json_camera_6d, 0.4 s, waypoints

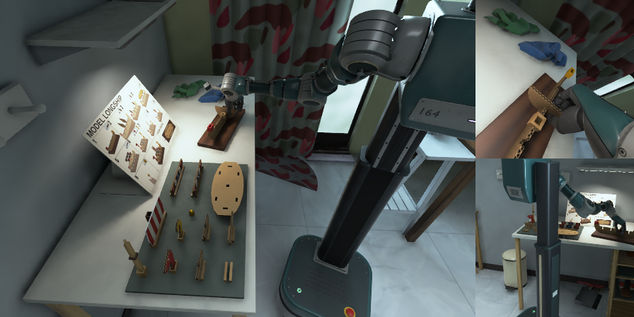R -35 -215 1184, -4 75 66, 16 -65 74, 0, tips 18 43 123, 22 59 124, 4 57 121, -12 67 122, -28 69 109. Base. Camera 695, 1 -75 -67
{"arm": {"position": [-0.035, -0.215, 1.184], "rotation": [-0.987, -0.136, 0.087, 0.156, -0.652, 0.742], "gripper": 0.000, "thumb": [0.018, 0.043, 0.123], "index": [0.022, 0.059, 0.124], "middle": [0.004, 0.057, 0.121], "ring": [-0.012, 0.067, 0.122], "little": [-0.028, 0.069, 0.109]}, "base": [0.000, 0.000, 0.000]}

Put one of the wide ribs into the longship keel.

{"arm": {"position": [-0.035, -0.211, 1.187], "rotation": [-0.987, -0.129, 0.094, 0.156, -0.652, 0.742], "gripper": 0.001, "thumb": [0.019, 0.059, 0.116], "index": [0.021, 0.051, 0.121], "middle": [0.004, 0.051, 0.119], "ring": [-0.012, 0.067, 0.122], "little": [-0.028, 0.069, 0.109]}, "base": [0.000, 0.000, 0.000]}
